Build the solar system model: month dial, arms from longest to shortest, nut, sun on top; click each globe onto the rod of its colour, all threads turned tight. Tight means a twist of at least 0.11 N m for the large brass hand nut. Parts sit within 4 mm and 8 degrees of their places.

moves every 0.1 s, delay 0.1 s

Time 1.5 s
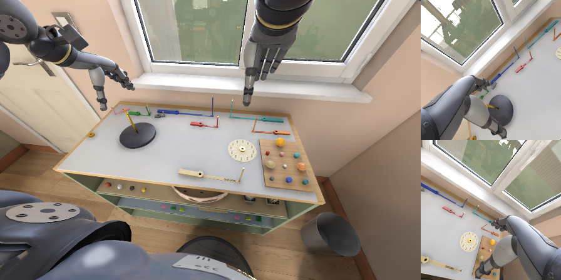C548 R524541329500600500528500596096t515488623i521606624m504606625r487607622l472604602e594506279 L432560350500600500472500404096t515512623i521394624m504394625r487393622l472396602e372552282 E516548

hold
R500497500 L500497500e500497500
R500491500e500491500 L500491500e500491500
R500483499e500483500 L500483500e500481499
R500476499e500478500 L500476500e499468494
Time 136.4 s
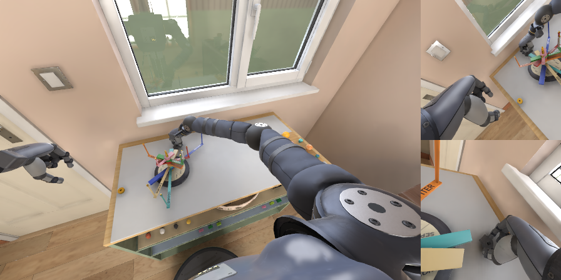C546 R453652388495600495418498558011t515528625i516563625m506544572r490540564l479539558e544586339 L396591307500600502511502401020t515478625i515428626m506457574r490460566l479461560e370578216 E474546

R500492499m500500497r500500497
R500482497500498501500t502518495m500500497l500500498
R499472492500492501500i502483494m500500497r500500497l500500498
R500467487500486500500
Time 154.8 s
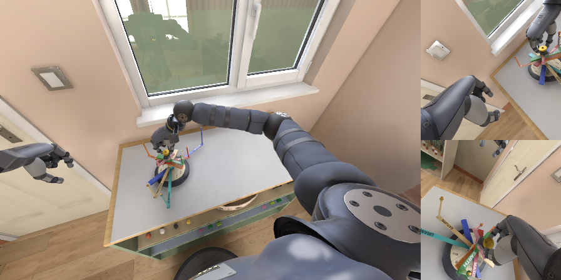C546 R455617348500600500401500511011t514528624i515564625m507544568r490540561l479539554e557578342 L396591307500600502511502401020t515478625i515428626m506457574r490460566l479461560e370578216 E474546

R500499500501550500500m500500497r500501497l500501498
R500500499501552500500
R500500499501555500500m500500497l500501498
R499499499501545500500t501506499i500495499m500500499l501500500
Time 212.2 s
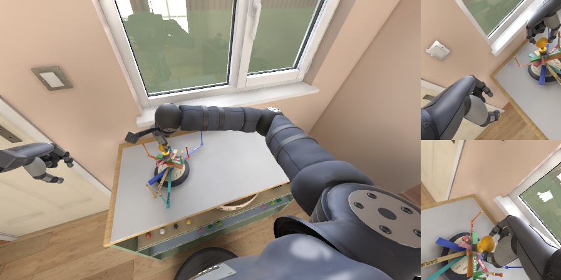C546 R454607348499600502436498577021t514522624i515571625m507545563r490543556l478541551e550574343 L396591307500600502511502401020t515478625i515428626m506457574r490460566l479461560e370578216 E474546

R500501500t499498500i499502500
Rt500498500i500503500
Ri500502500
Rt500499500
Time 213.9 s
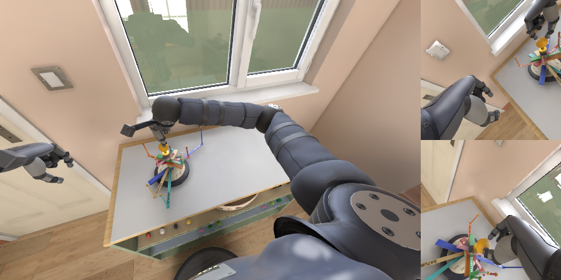C546 R454601348499600502436498577010t515529624i515562626m507543574r490540566l479539560e549571344 L396590307500600502511502401020t515478625i515428626m506457574r490460566l479461560e370578216 E474546

Rt500504500i501494500
Rt500505500i501494500
Rt500505500i501494500
Rt500505500
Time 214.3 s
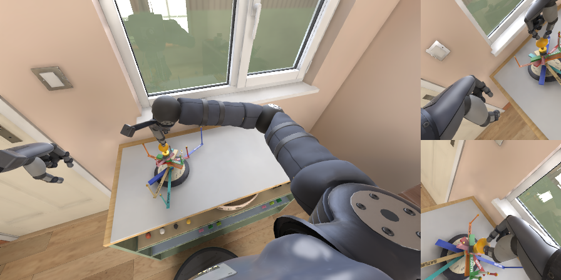C546 R454601348499600502436498577000t515534624i517555626m507544574r490540566l479539560e549571344 L396591307500600502511502401020t515478625i515428626m506457574r490460566l479461560e370578216 E474546

Rt500505500i500497499
Rt500505500
Rt500505500
R501504500t500508497i501492497l500500499
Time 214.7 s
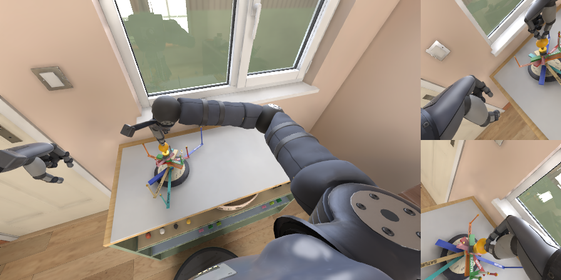C546 R454601348499600502436498577000t515539625i517552625m507544574r490540566l479539560e549571344 L396591307500600502511502401020t515478625i515428626m506457574r490460566l479461560e370578216 E474546

R501508500t503523489i505475489m500500498r500501498l500500498
R501512500t506538478i509461476m500500497r500500497l500500497
R501515500t507544470i511455466m500500497r500500497l501500497
R501515501m500500497r500500497
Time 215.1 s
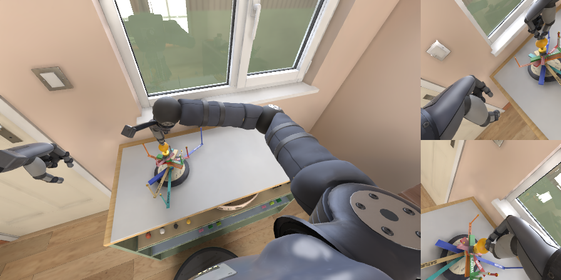C546 R454602348498600503436496576000t514542624i517550625m507544572r490540564l479539557e549572344 L396590308500600502511502401020t515478625i515428626m506457574r490460566l479461560e370578217 E474546

R501514501m500500497r500500497l501501498
R501509501t509541472m500500497r500500497l500500498
R501505501t509539474i510457468l500500498
R501500501t508525486i506470482m500500501r500500501l501500500
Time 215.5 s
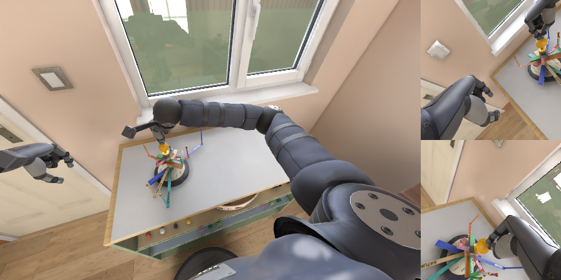C546 R454602348497600503436496576000t511545622i517550625m507544568r490540561l479540555e549572344 L396591307500600502511502401020t515478625i515428626m506457574r490460566l479461560e370578216 E474546

R501497500t506500499i501498497m500500504r500501504l501499502e499494501
Rt505473507i496528507m500500503r500500504l500498503
Rt505472507i495533508r500500502l500500504
Rt506477506m500500504r500500502
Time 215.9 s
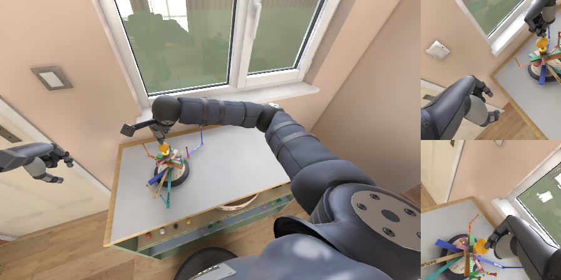C546 R454601348499600502436498576000t508546619i519542619m507544571r490540564l479538557e549570344 L396590307500600502511502401020t515478625i515428626m506457574r490460566l479461560e370578216 E474546

R500500500r500500502l500501502
hold
Rt501498500i500502500
Rt500492502i499510502
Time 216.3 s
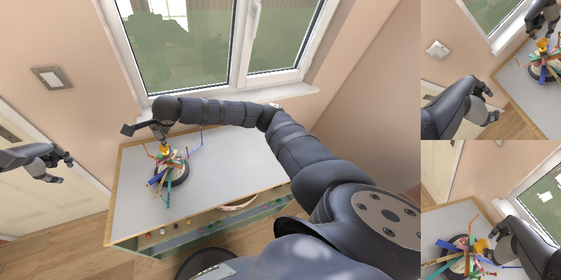C546 R454601347499600502436498577014t515527624i515567625m507544574r490540565l479539559e549570344 L396590307500600502511502401020t515478625i515428626m506457574r490460566l479461560e370578216 E474546

Rt500480502i499523502
Rt500469500i500531499
Rt500470497i501528496
Rt500480496
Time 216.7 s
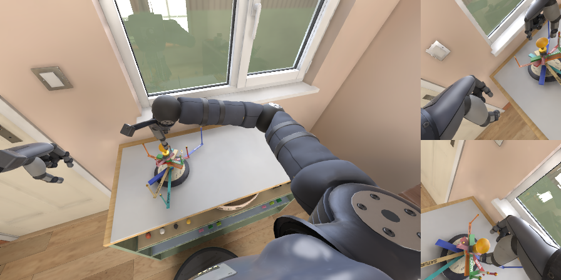C546 R454601347499600502436498577044t515508627i514589627m507544574r490540566l479539559e549570344 L396590307500600502511502401020t515478625i515428626m506457574r490460566l479461560e370578216 E474546

hold
hold
hold
hold
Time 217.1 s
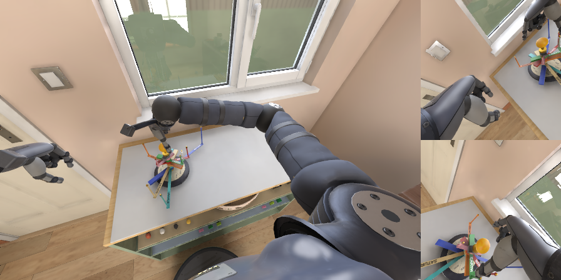C546 R454601347499600502436498577072t515488623i515606624m507544574r490540566l479539559e549570344 L396591307500600502511502401020t515478625i515428626m506457574r490460566l479461560e370578216 E474546

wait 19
R510499503
R521500506
R536503509500503500500
R547507511500506500500t500510502i500490502
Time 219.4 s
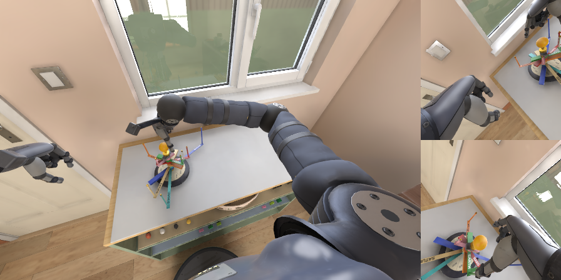C546 R459601349499600502436498577072t515488623i515606624m507544574r490540566l479539559e554571344 L397591307500600502511502401020t515478625i515428626m506457574r490460566l479461560e371578216 E474546

R552510513500510500500t500516501i500483499
R552511513500514500500t500517497i500484497e545501489
R552512512500516499500t500513492i500487489e543497488
R552512512500517499500t501512483i501488484
